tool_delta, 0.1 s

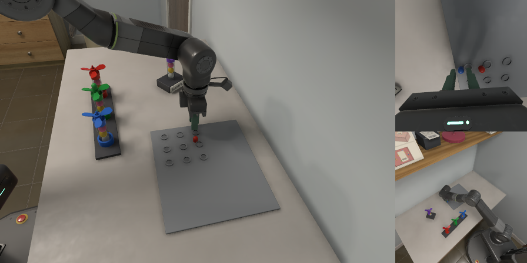R 13 539 554, -1 100 0, 17 0 -99, 26. Base. Camera 573, 3 72 69, 100 -5 0

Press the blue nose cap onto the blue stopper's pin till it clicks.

R500500509 B500500500
